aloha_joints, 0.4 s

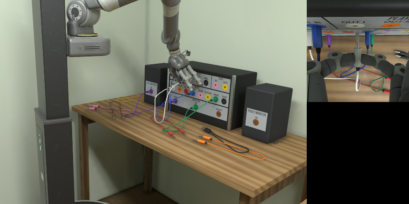R joints 52 65 56 120 83 -44 -11, 606 -15 210, 37 6 -93, 16 -99 0, 7, tips 0 -16 157, 30 108 170, 0 14 159, -30 97 176. Torso joints 987. Camera -419 -1528 599, 47 84 -27, 88 -48 3
[0.911, 1.134, 0.981, 2.096, 1.451, -0.765, -0.193, 0.05, 0.000, -0.016, 0.157, 0.030, 0.108, 0.170, 0.000, 0.014, 0.159, -0.030, 0.097, 0.176, 0.987]

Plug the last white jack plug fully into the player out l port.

[0.850, 1.110, 0.975, 2.011, 1.705, -0.793, -0.367, 0.00, 0.000, 0.002, 0.146, 0.030, 0.108, 0.170, 0.000, -0.017, 0.138, -0.030, 0.097, 0.176, 0.987]
